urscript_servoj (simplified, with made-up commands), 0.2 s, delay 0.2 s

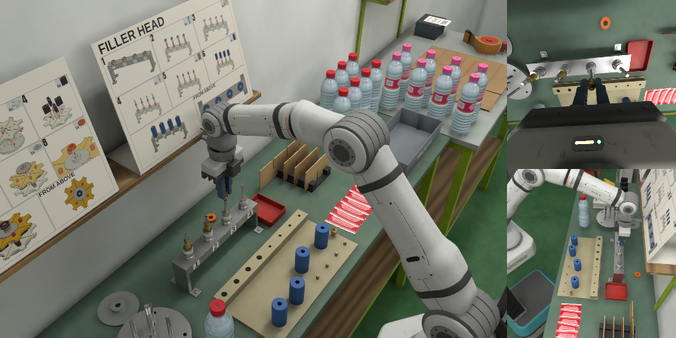R joints 57 38 75 0 68 -5, 401 -529 208, 0 0 -100, -79 -61 0, 14. Torso joints 523. Base. Camera 589 449 1084, -21 -75 -63, -96 27 -1
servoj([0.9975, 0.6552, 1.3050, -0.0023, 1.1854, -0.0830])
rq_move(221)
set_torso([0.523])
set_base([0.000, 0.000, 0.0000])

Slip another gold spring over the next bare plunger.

servoj([0.9974, 0.6773, 1.3354, -0.0023, 1.1328, -0.0828])
rq_move(254)
